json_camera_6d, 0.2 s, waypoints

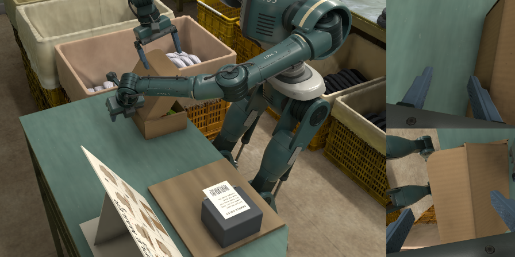R -98 -229 1451, 25 78 57, -84 47 -27, 109. L -236 -44 1499, -25 39 89, 88 -28 38, 50. Base. Camera 966, 2 -78 -62
{"right": {"position": [-0.098, -0.229, 1.451], "rotation": [0.477, 0.408, -0.778, -0.842, 0.468, -0.270], "gripper": 0.109}, "left": {"position": [-0.236, -0.044, 1.499], "rotation": [-0.398, -0.876, 0.273, 0.882, -0.284, 0.375], "gripper": 0.050}, "base": [0.000, 0.000, 0.000]}

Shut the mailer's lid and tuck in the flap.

{"right": {"position": [-0.098, -0.211, 1.475], "rotation": [0.455, 0.416, -0.787, -0.856, 0.448, -0.259], "gripper": 0.109}, "left": {"position": [-0.237, -0.048, 1.505], "rotation": [-0.384, -0.880, 0.278, 0.890, -0.274, 0.363], "gripper": 0.050}, "base": [0.000, 0.000, 0.000]}
